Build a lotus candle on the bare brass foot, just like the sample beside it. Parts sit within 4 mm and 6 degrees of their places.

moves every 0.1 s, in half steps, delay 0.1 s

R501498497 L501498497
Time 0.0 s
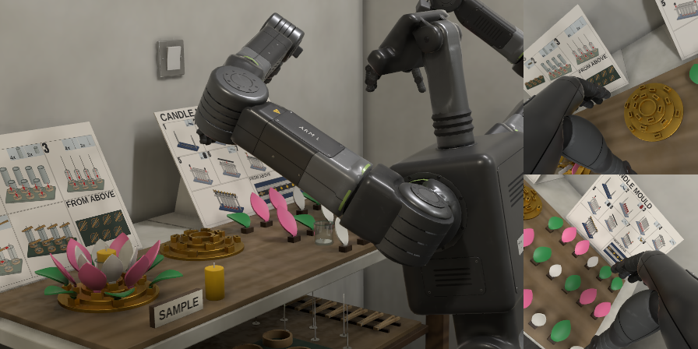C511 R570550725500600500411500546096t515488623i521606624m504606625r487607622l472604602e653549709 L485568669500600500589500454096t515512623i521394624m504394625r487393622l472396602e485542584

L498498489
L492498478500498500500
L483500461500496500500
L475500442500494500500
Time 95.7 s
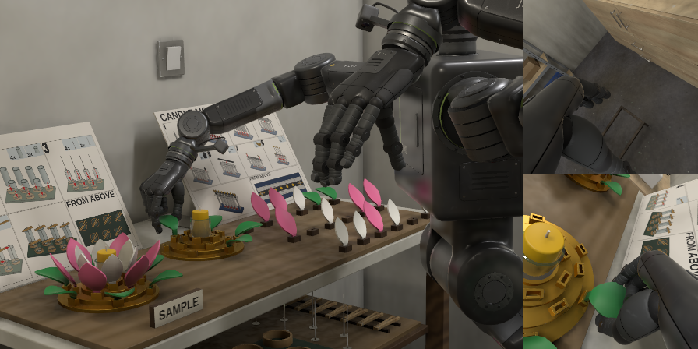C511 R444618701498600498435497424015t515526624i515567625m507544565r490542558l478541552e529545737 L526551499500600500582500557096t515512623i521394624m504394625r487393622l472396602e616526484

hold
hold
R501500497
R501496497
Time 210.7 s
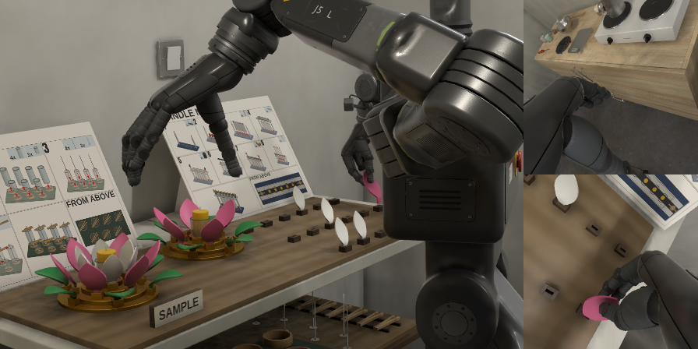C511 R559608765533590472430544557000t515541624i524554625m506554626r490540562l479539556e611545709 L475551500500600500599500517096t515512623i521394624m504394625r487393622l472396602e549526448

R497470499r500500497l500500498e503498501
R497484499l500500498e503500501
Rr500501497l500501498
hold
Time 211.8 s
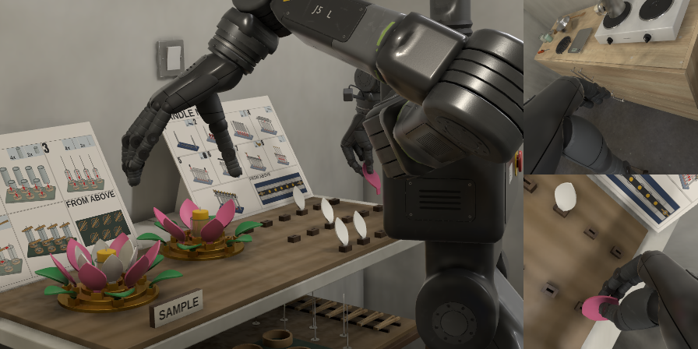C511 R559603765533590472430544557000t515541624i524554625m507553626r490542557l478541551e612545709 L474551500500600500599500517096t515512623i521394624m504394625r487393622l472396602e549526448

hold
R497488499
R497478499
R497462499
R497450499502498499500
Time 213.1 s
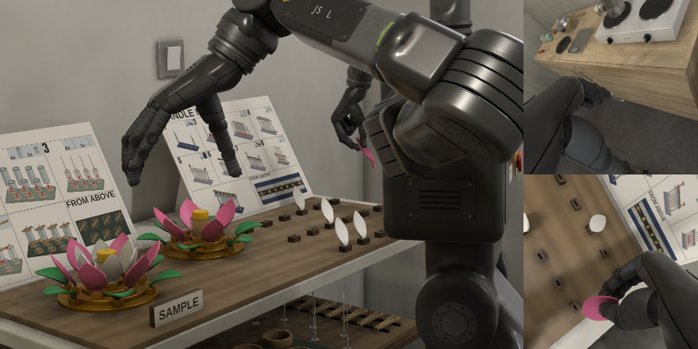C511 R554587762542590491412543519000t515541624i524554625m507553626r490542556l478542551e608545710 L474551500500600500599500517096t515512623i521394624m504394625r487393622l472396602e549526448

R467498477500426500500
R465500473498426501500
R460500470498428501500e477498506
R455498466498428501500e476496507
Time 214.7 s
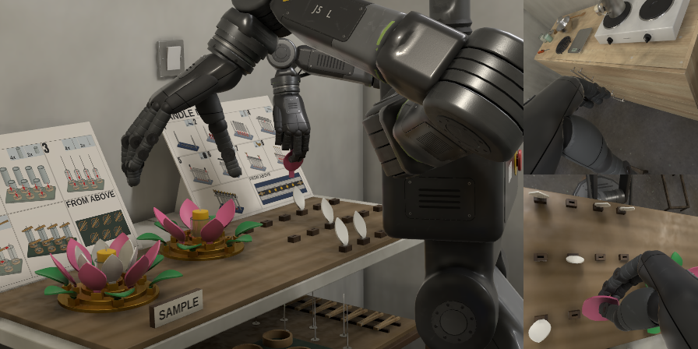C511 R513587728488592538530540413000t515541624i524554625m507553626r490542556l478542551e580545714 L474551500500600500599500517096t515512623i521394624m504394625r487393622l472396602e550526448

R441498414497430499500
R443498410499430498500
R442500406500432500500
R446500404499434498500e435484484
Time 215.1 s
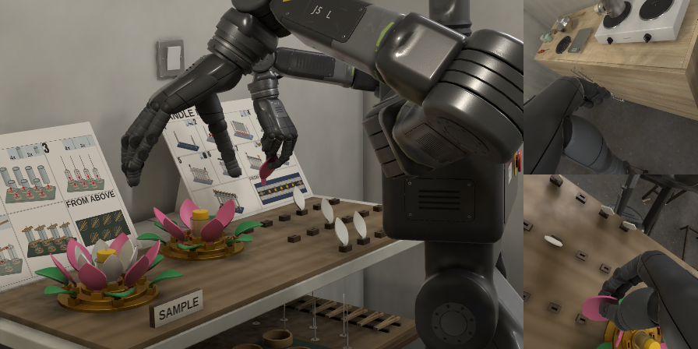C511 R500587710472592527568539438000t515541624i524554625m507553626r490542556l478542551e568545713 L474551500500600500599500517096t515512623i521394624m504394625r487393622l472396602e550526448

R450502406497438499500e436470481
R454504413497444499500e439468479
R464520430500456500500e448488480
R473530446500466500500
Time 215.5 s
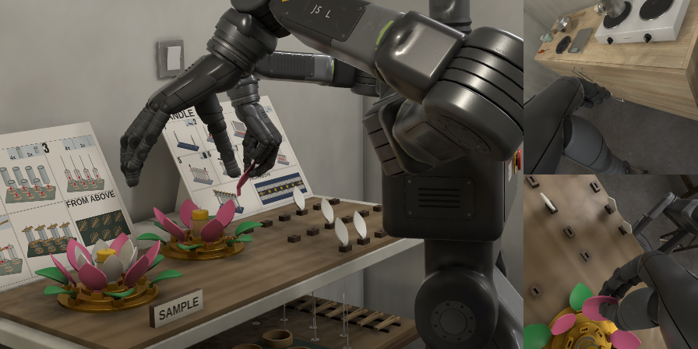C511 R490587690464593511589538473000t515541624i524554625m507553626r490542556l478542551e555540709 L474551500500600500599500517096t515512623i521394624m504394625r487393622l472396602e550525448

R484544470500480500500
R491552487498490501500
R498552497
R500546500
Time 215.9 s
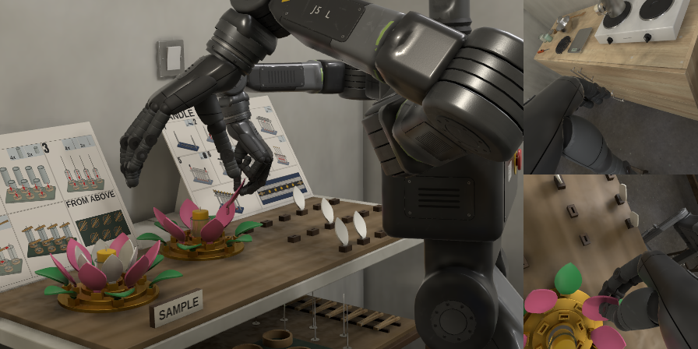C511 R486596681462593505592538489000t515541624i524554625m507553626r490542556l478542551e550543707 L474551500500600500599500517096t515512623i521394624m504394625r487393622l472396602e550525448

R501534502500500500500
R501526502
hold
hold
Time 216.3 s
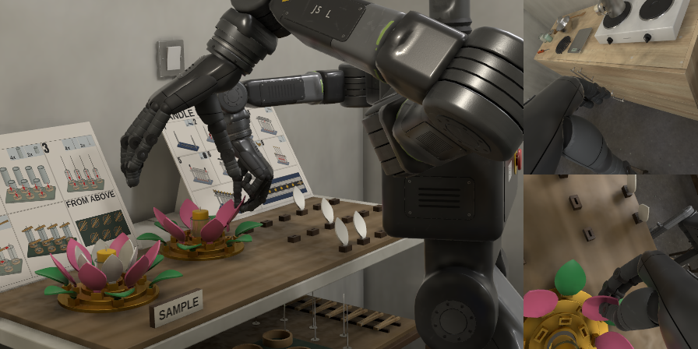C511 R486603681462593505592538490000t515541624i524554625m507553626r490542556l478542551e549546707 L474551500500600500599500517096t515512623i521394624m504394625r487393622l472396602e550525448

hold
R499500503
hold
R498502501
R500506500
R500510500
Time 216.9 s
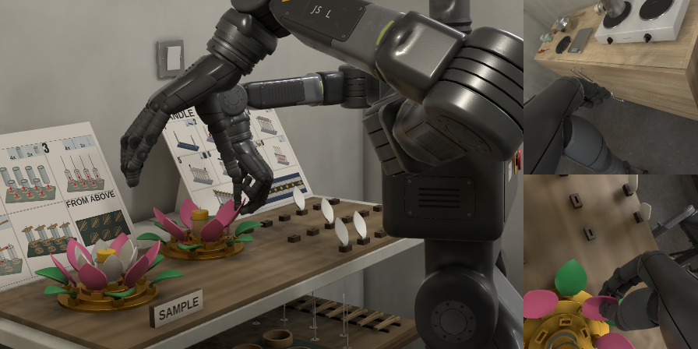C511 R486604681462592505592538489000t515541624i524554625m507553626r490542556l478542551e549547707 L474551500500600500599500517096t515512623i521394624m504394625r487393622l472396602e550525448

R501508502502500499500
R499506503
R497504502
R496504501t499510496r499501499
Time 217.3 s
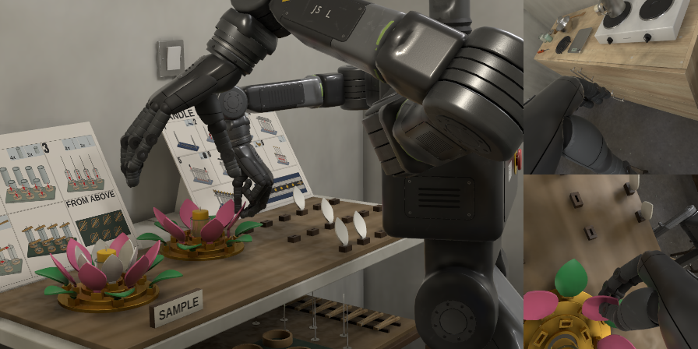C511 R486606681463593505592538490000t515541624i524554625m507553626r490542556l478542551e549547707 L474551500500600500599500517096t515512623i521394624m504394625r487393622l472396602e550525448

R498506501
R501506502
hold
R500500500
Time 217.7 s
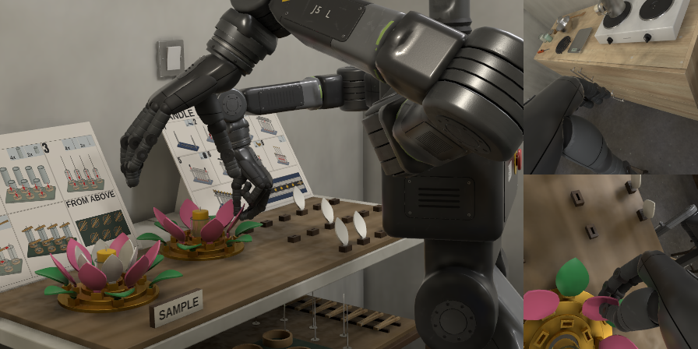C511 R485607681463593506592538490000t515540624i524554625m507553625r490543556l478542551e549548707 L474551500500600500599500517096t515512623i521394624m504394625r487393622l472396602e550525448

R500500500
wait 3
R501500502
R502500503
hold
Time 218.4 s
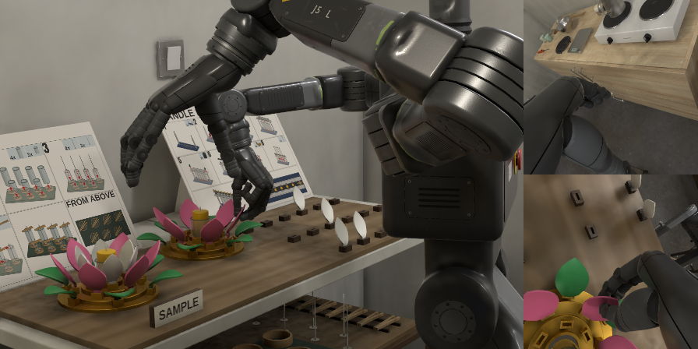C511 R486607681463593506592538490000t515540624i524554625m507553625r489543556l478542551e549548707 L474551500500600500599500517096t515512623i521394624m504394625r487393622l472396602e550525448

hold
hold
R498502501
R498504501
R498508501
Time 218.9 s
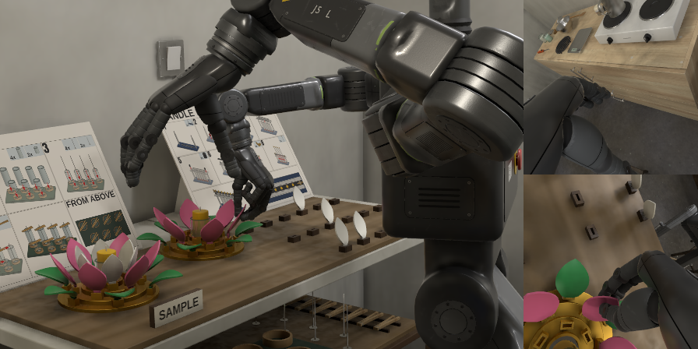C511 R486608682463593506592538490000t515540624i524554625m507553625r489543556l478542551e549548707 L474551500500600500599500517096t515512623i521394624m504394625r487393622l472396602e550525448

R498508501499500498500t500508498i499497499m499495498
Rt500503499i500499499m500498499
Rt500499500i500501500m500501500
R501500502i500501500m500502500
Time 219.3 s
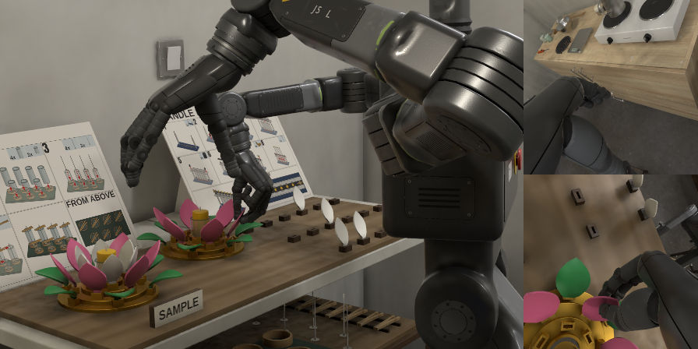C511 R486609682463593505592537489000t515540624i524554625m507553626r489543556l478542551e549549707 L474551500500600500599500517096t515512623i521394624m504394625r487393622l472396602e550525448

Rt500498500i500502500m500502500
Rt500498500i500503500m500502500
Rt500494500i500506500m500507500r500499501l500499501
Rr500499502l500500503
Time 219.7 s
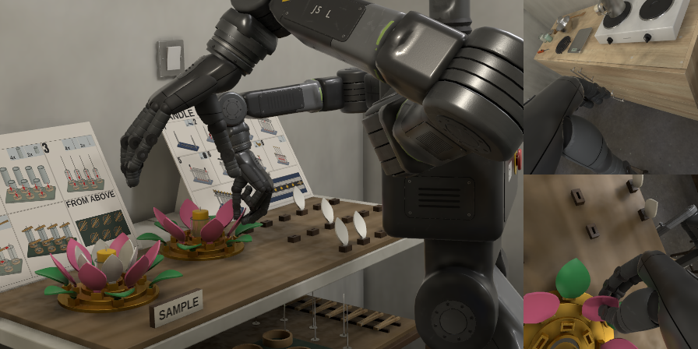C511 R486609682463593505592537490004t515537624i524557625m507556626r489543556l478542551e549549707 L474551500500600500599500517096t515512623i521394624m504394625r487393622l472396602e550525448

Rr500498506l500499504
Rr500499504l501498506
Rr501497504
R500496500i500500501r501498503l501500502
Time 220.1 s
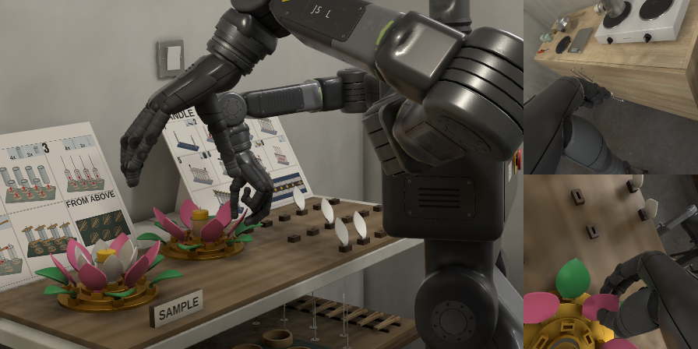C511 R486609682463593505592537490014t515532624i524561625m507562626r490541561l478541556e549549707 L474551500500600500599500517096t515512623i521394624m504394625r487393622l472396602e550525448

R503492501r500499503l501500502
R506482501
R510476500e508484504
R513466501500502500500r500501501l500499501
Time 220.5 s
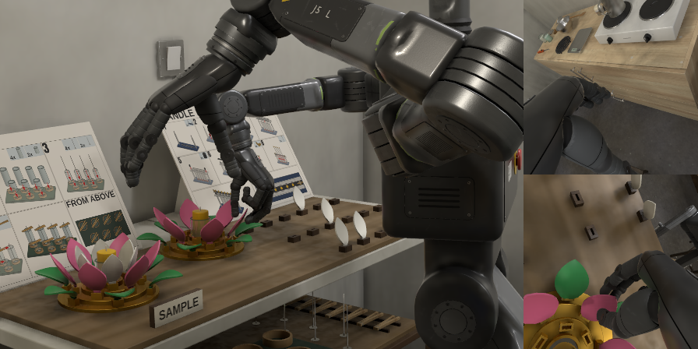C511 R486607682463593505592537490015t515532624i524562626m507562626r490539564l479540559e550548707 L474551500500600500599500517096t515512623i521394624m504394625r487393622l472396602e550525448

R516462501500506500500r500501501
R519462504500518500500r500501501
R521470510499530498500
R524480520499548498500
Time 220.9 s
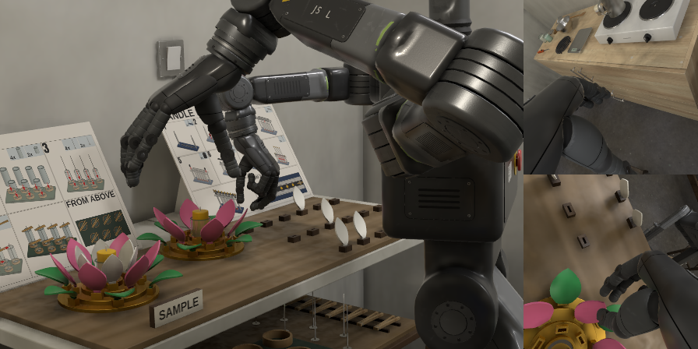C511 R490600682463593507591537484014t515532624i524562626m507562626r490540565l478539560e553545708 L474551500500600500599500517096t515512623i521394624m504394625r487393622l472396602e550526448

R525490526499564498500
R526496531499574498500
R524498532499580498500e540496512
R523500533497582499500
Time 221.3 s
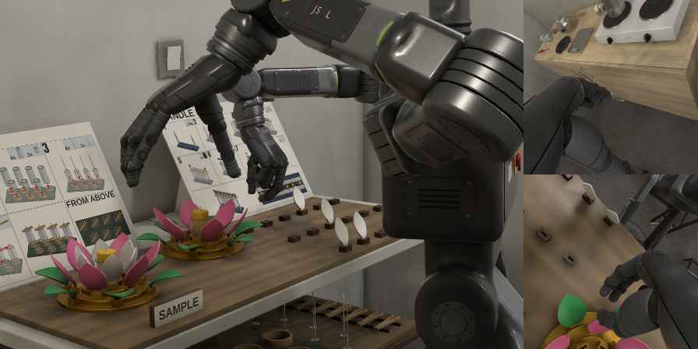C511 R495597687470593521577536448014t515532624i524562626m507562626r490540566l478539560e559545711 L474551500500600500599500517096t515512623i521394624m504394625r487393622l472396602e550526448

R524500535497584499500
R525500533497582499500
R524498535497582499500
R525500536497582499500
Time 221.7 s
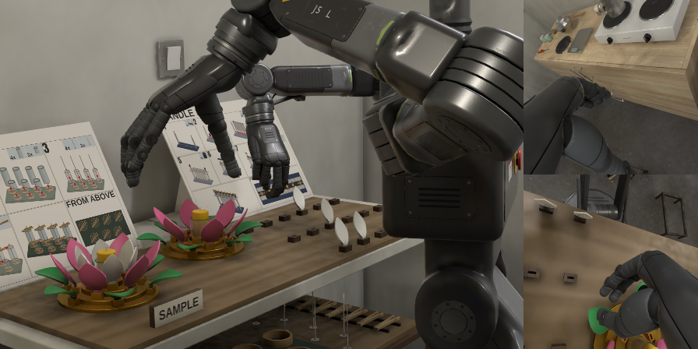C511 R501598694487594532535535413014t515532624i524562626m507562626r490540566l478539560e569545713 L474551500500600500599500517096t515512623i521394624m504394625r487393622l472396602e550525448

R525500536497582499500
R525500536498582501500
R523498537500584500500
R523500537498582501500
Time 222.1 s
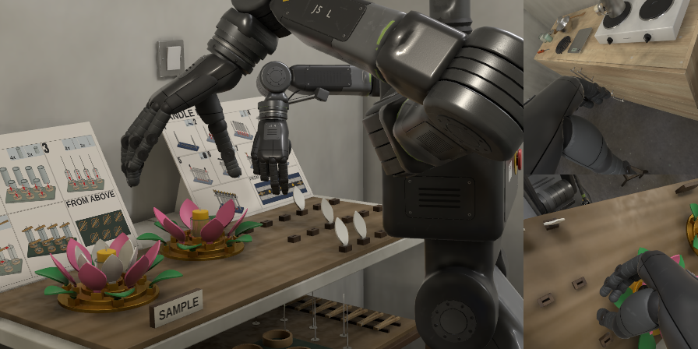C511 R507598701507594532480533408014t515532624i524562626m507562626r490540566l478539560e581546714 L474551500500600500599500517096t515512623i521394624m504394625r487393622l472396602e550525448

R523500537498584501500
R524500539498584501500
R524498539498582501500
R526498541498582501500
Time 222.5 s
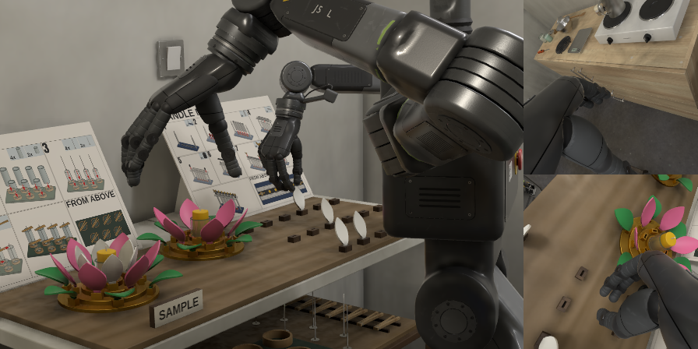C511 R513598709523595522432532434014t515532624i524562626m507562626r490540566l478539560e592546714 L474551500500600500599500517096t515512623i521394624m504394625r487393622l472396602e550525448

R524500539499582503500
R526500538501582502500
R527500540501584502500
R527498540501584502500
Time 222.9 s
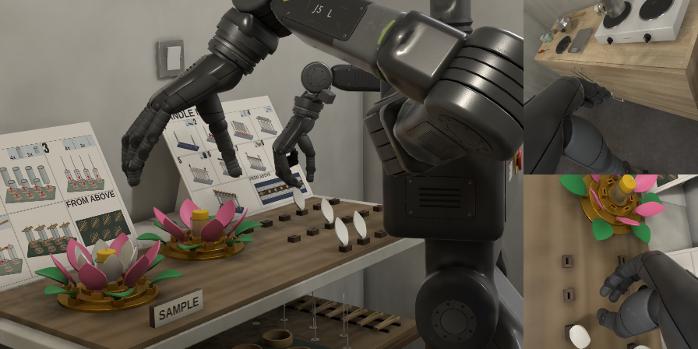C511 R519598716530595505406530483014t515532624i524562626m507562626r490540566l478539560e603545712 L474551500500600500599500517096t515512623i521394624m504394625r487393622l472396602e550525448

R526500538499582503500
R527504535501576502500e532504490
R523512530501566502500e526506492
R519520521500552500500e517508493 Le499506498
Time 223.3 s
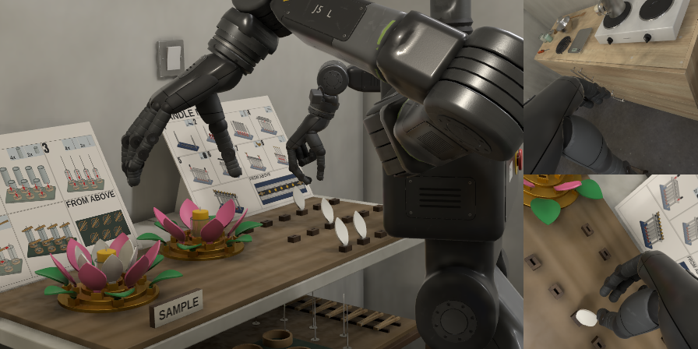C511 R525598723526596489412529537014t515532624i524562626m507562626r490540566l478539560e611545709 L474551500500600500599500517096t515512623i521394624m504394625r487393622l472396602e550526448

R514526513500536500500
R509530503500518500500
R506530498502508499500
R502518499
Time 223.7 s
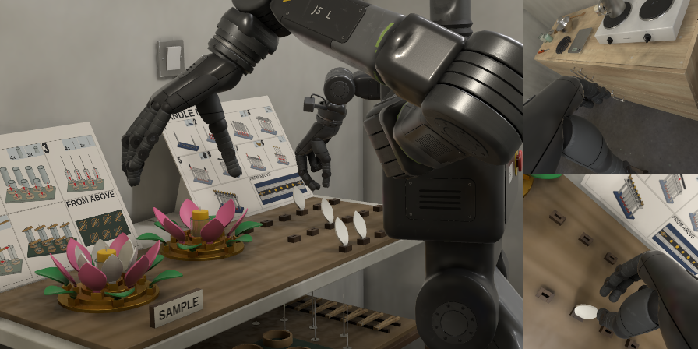C511 R528603726522596482425529560014t515532624i524562626m507562626r490540566l478539560e614546708 L474551500500600500599500517096t515512623i521394624m504394625r487393622l472396602e549526448

R499506498500500500500
hold
hold
hold
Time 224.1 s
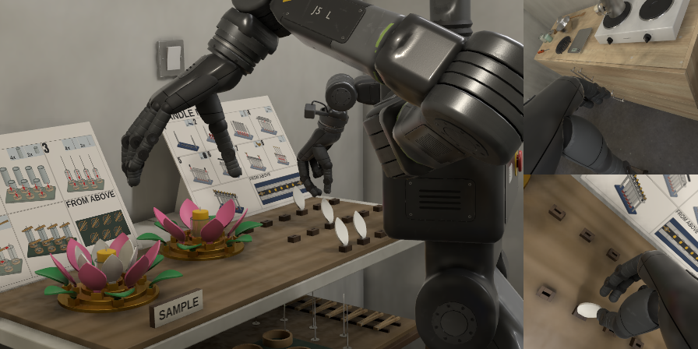C511 R529606726522596482426528561014t515532624i524562626m507562626r490540566l478539560e614546708 L474551500500600500599500517096t515512623i521394624m504394625r487393622l472396602e549526448

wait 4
R496504498
R498508497
R501518494501500502500
R504524495
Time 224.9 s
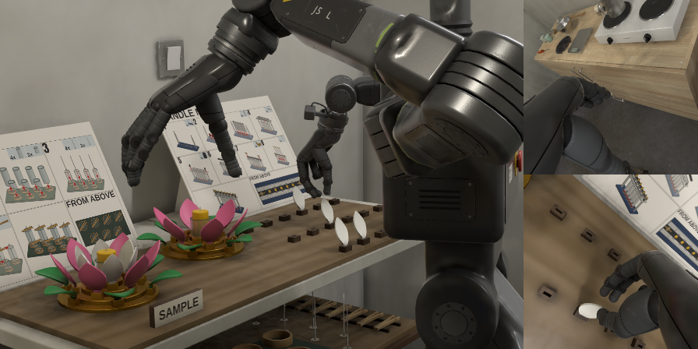C511 R529607725522596482426528561014t515532624i524562626m507562626r490540566l478539560e614546708 L474551500500600500599500517096t515512623i521394624m504394625r487393622l472396602e549526448

R505530494
R505530494
R504526495
R502520496
